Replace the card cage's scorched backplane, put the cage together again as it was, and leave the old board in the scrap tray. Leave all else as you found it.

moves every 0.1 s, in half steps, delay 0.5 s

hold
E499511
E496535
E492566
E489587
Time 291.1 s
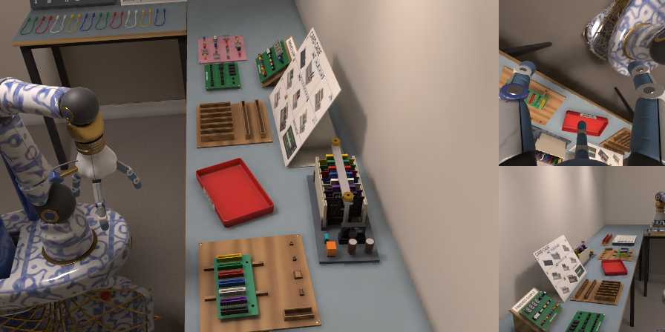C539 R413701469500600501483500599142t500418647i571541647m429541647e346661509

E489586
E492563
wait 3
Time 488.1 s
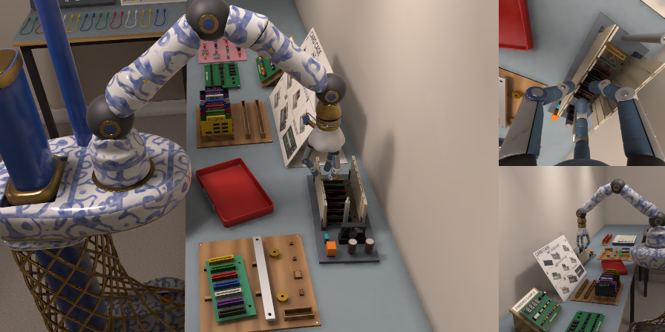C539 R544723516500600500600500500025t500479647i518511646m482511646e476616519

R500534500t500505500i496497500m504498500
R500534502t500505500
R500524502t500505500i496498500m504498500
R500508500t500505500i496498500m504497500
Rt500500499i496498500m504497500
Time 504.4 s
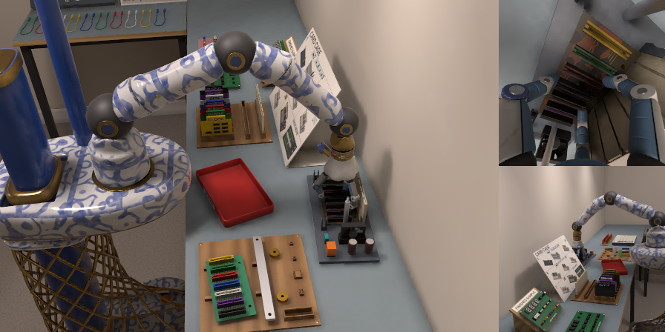C539 R557746516504600500600496500072t500454646i536522646m464522646e490635515

R492452499
R484442499
R474444498502498500500
R462456497502492500500
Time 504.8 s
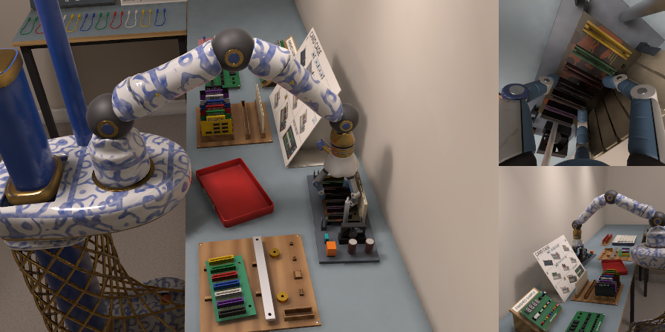C539 R556742516504600500600496500072t500454646i536522646m464522646e488632515

R444466495500488500500
R422472495500486502500
R406476500500484502500
R399480503500484502500
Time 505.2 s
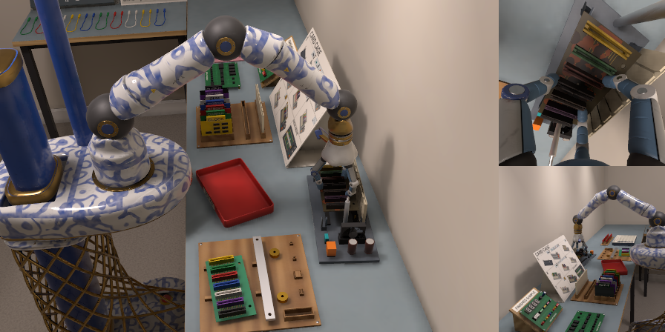C539 R553731516504600500600496500072t500454646i536522646m464522646e483624515

R397482511500486502500
R394484515500486502500
R394488519500484502500
R395494525500484502500
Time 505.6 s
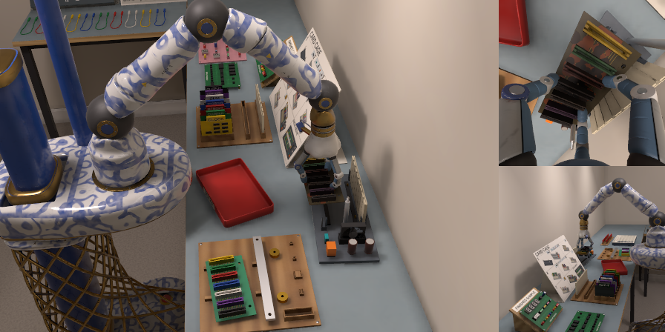C539 R538725515504600501599495510072t500454646i536522646m464522646e473611513

R399498529500486502500
R401500533500486502500
R402506537500484504500
R406516544500484504500i488490498m512492498
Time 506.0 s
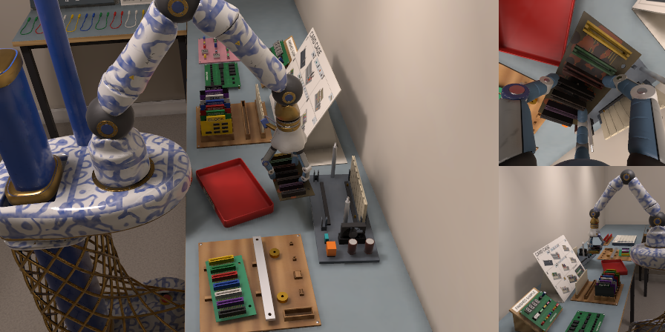C539 R516722518505600501598495521072t500454646i536522646m464522646e459600513

R422528539502486502500
R445538531502488502500
R470538519502490502500
R487534509
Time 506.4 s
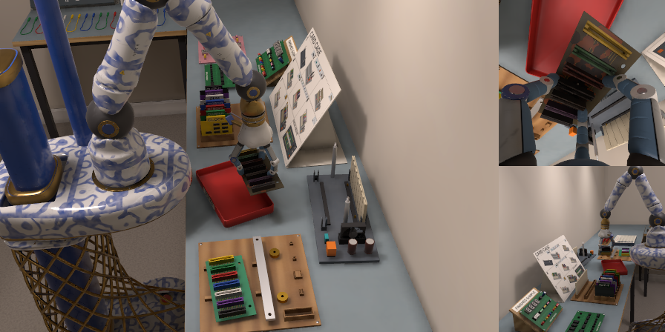C539 R496723525504600501595496531072t500454646i536522646m464522646e447594515

R496522502
R500510500
R500502500
hold
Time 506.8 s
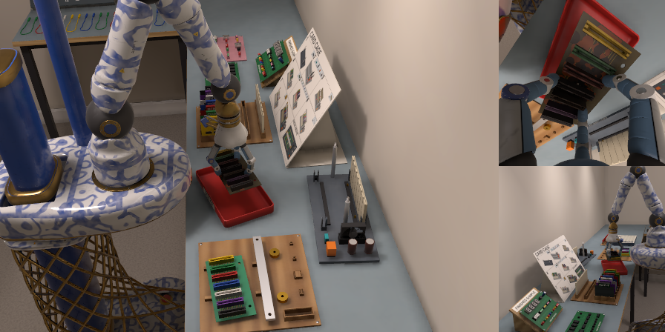C539 R483730532503600502592496540072t500454646i536522647m464523646e447595519

hold
hold
R502512498498502500500
R502528496498504500500
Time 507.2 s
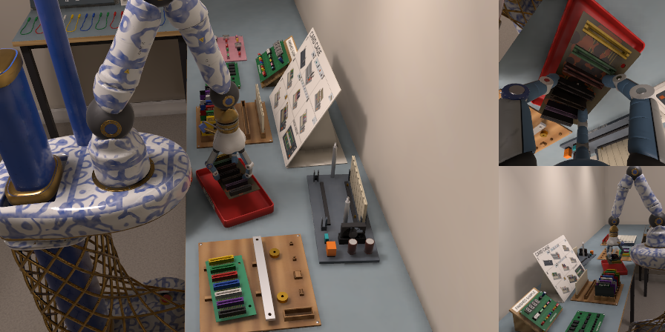C539 R483733532503600502591496540072t500454646i536522647m464523646e451596519

R502548496498504500500
R502560496498504500500
R502558498
R500546498
R498526500
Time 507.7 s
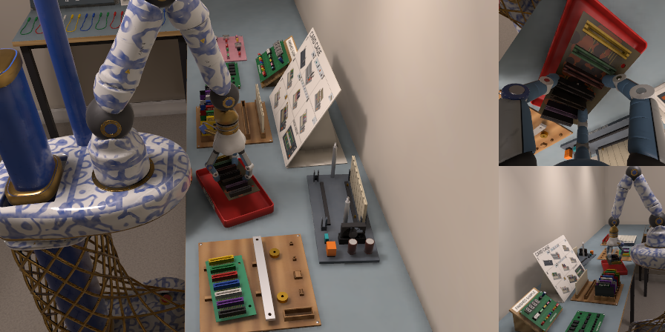C539 R483736532503600501592497539072t500454646i536522647m464523646e453598521

R498508500
hold
hold
Rt500507499i494495499m506495499
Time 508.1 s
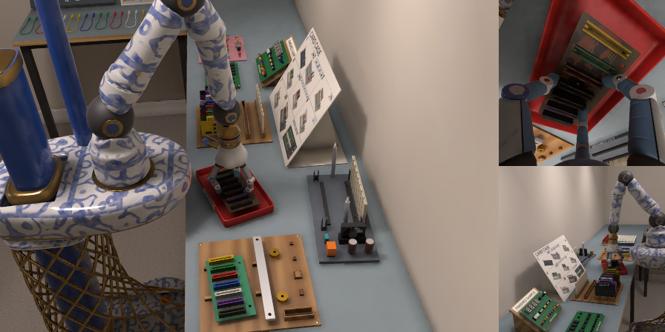C539 R484748531503600500593497538072t500454646i536522647m464523646e465606525

R500498500t500501500i500500501m501500500
Rt500499500i501500500m499500500
Rt500498500i501501500m498501500
R500498500t500498500i502501499m498501500
Rt500498500m497501500
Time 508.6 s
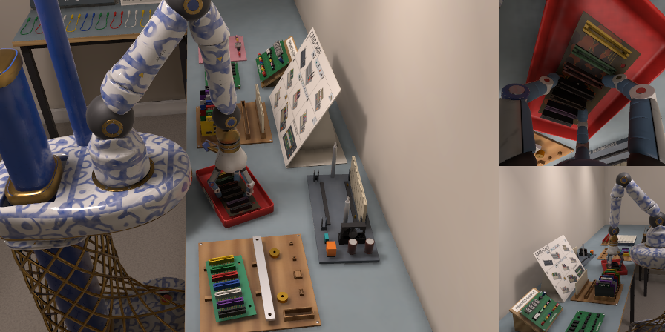C539 R483749531503600500593497538072t500454646i537522647m464523646e466607526

Rt500493500i508504500m491504500
Rt500494500i508504500
Rt500497500i507503500m492503500
Rm496501500
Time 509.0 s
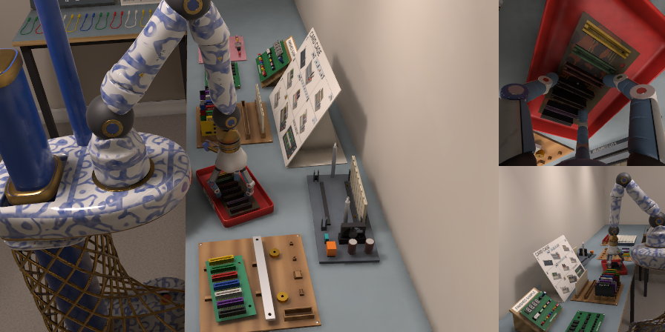C539 R484749531503600500593497538076t500451647i538523647m462524646e465607526

hold
hold
hold
R500484500t500498500i502501500m498501500
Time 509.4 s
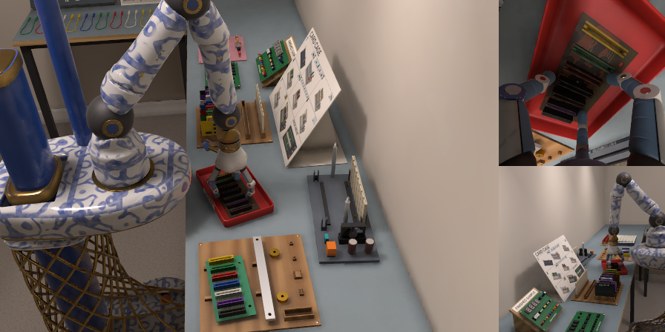C539 R484749531503600500593497538091t500445647i545527647m455527647e465607526

R500456500
R501440490
R500442474500504500500m499500500
R502452450500506500500
R501462424500506500500
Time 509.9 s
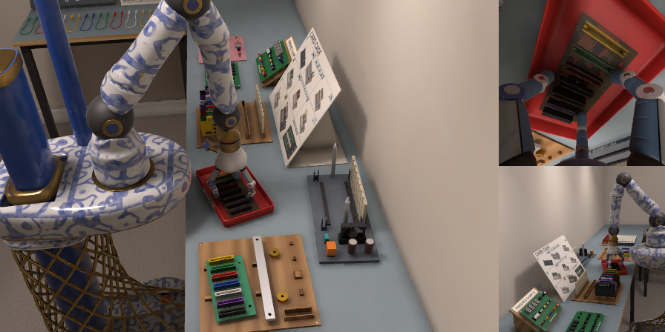C539 R484748531503600500593497538095t500445647i548528647m452528647e464606526

R502470406500506500500
R503478398500506500500
R501484396500506500500
R502490394500506500500
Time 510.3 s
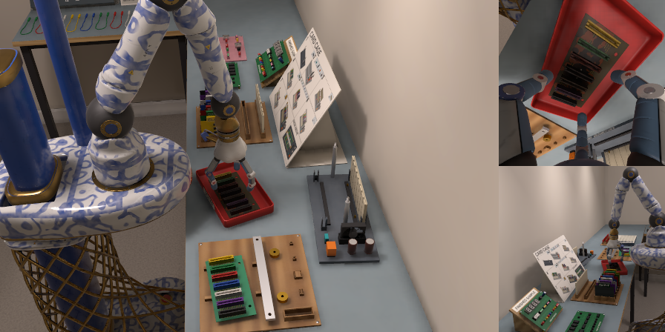C539 R484736526503600501593497536097t500443647i549529647m451529647e454598518

R502492392500506500500
R502494392498508500500
R502498394498508500500
R502500394498506500500
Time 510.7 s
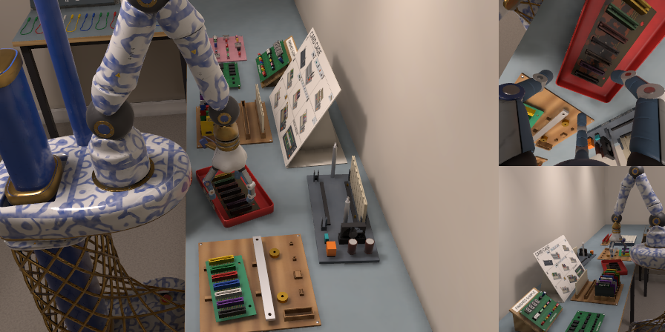C539 R484731505504600501595496532097t500443647i549529647m451529647e448595505

R502502394498506500500
R502504392498506500500
R501508396500506500500
R501512398500508500500
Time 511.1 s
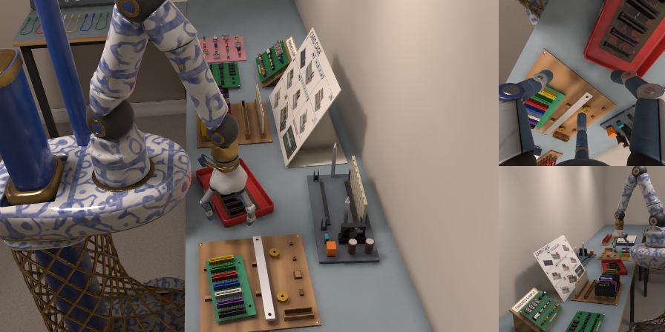C539 R484730483504600502596496527097t500443647i549529647m451529647e446595494

R500516412498508500500
R500520432498506500500
R502524458498504500500
R502526480
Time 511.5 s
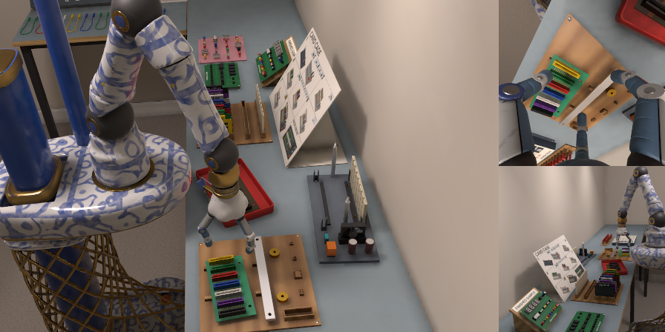C539 R484731461504600502597496523098t500443647i549529647m451529647e446599482

R500520496
hold
R500502500
hold
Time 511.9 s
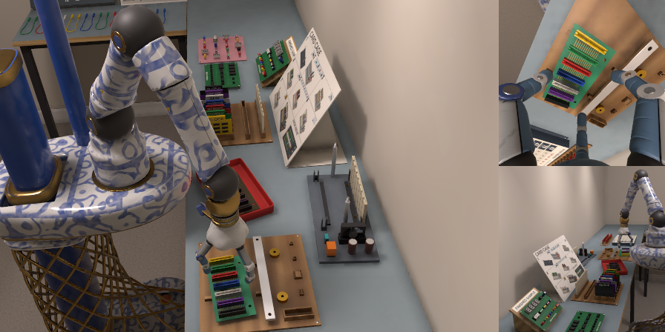C539 R484735446504600502598496519098t500443647i549529647m451529647e448604473

hold
hold
R496510500
R492522499500498500500
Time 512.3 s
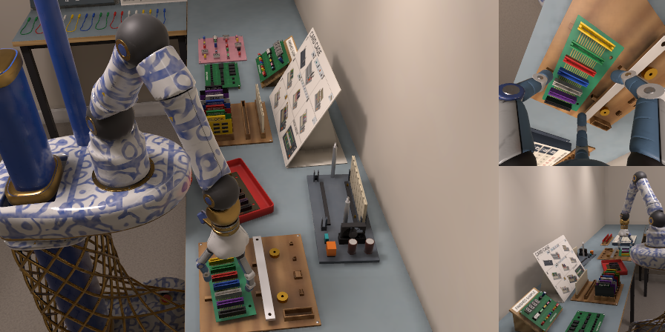C539 R484738445504600501598496519098t500443647i549529647m451529647e450606471

R492528499
R494528499t500503500i498498500m502499500
R498530500t500508500i493496500m507496500
R500532500t500511500i490494500m510494500
R500522500t500509500i491495500m510494500
Rt500499500i496497500m504497500
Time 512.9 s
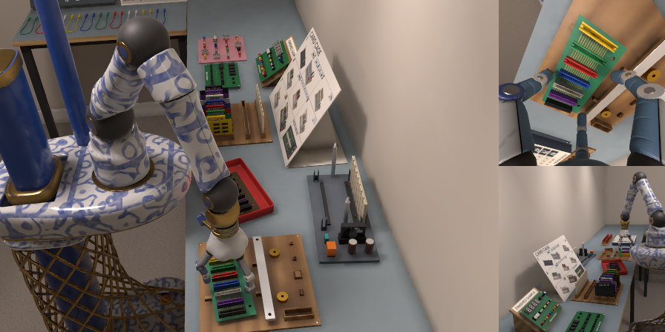C539 R483741445504600501598496519098t500443647i549529647m451529647e451608469

Ri497497500m504497500
Rt500504499i496497499m504497499
Rt500509499i490494498m510494498
Rt500513498i486492497m513491497
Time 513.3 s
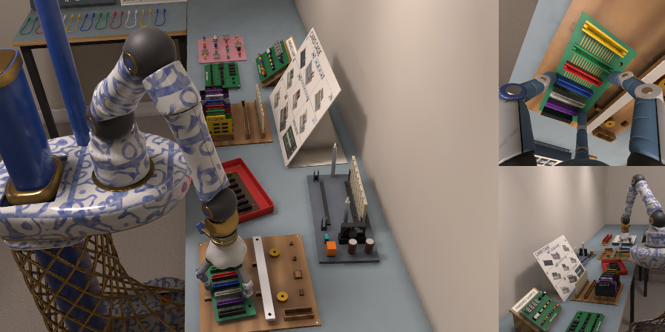C539 R483747445504600501598496519081t500451647i541525647m458525647e454611467

Rt500512499i487491497m511492498
Ri488491497m510493498
R500498500
R500482500
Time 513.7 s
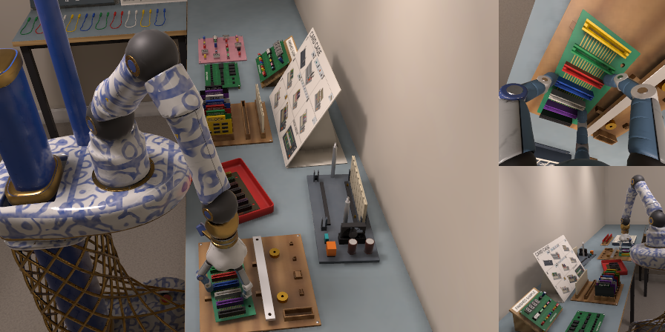C539 R483747445504600501598496519075t500451646i537522646m462523646e454611467

R504466502
R515460517500502498500
R527466539500504500500
R540474566500506500500
R551478585500506500500
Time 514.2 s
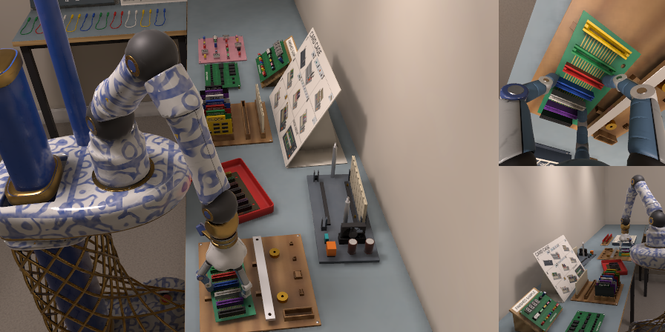C539 R483746445503600501598497520072t500453646i536522646m464522646e453611467

R554480595500506500500
R554482597
R554486597502504500500
R557486598502506500500
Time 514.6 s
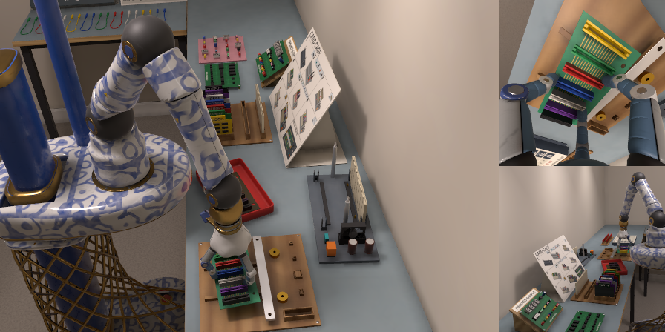C539 R488739452504600500598496517072t500453646i536522646m464522646e453606475

R560488596500506500500
R562488596500504500500
R566490594502504500500
R570492589502506500500i489491497
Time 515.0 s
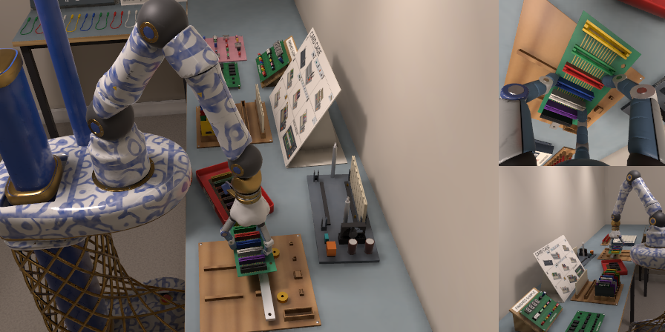C539 R499736472504600500599496513072t500453646i536522646m464522646e459603489

R577494581500506500500
R583494578500504500500
R590494570500504500500
R595498559500506498500
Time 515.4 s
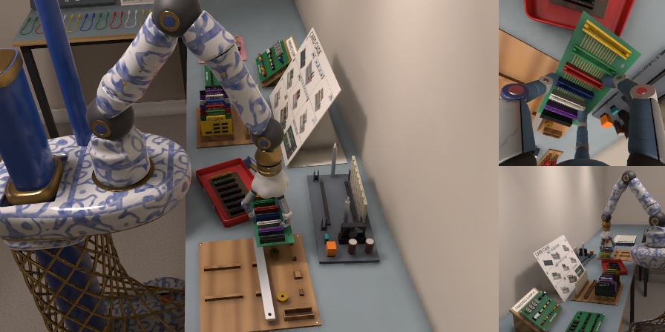C539 R513733492504600500599496510072t500453646i536522646m464522646e464605501

R602500545500506498500
R602504531502506498500
R589510516502506498500
R568514506500504498500
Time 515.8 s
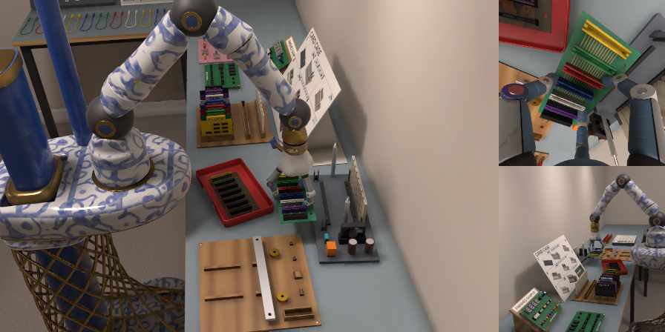C539 R530732509503600500600497506072t500453646i536521646m464522646e472611511

R538516499
R514516497
R500510498
hold
